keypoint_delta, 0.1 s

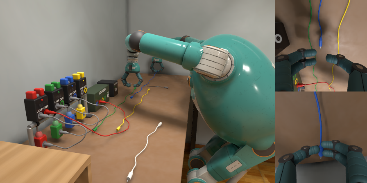R 166 373 1830, 4 99 15, -94 -2 35, 3, tips 0 -11 130, 12 8 130, -12 10 131. L -35 344 1239, -4 99 -13, 95 0 -30, 20, tips 0 19 130, 12 -18 131, -12 -18 130. Base. Camera 414, 0 29 96, 100 0 0

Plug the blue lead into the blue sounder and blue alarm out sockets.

R500500500496500502504500498t500517488i500488493m500485491 L500520504504500499496500502t500500500i500500500m500500500 B500500500
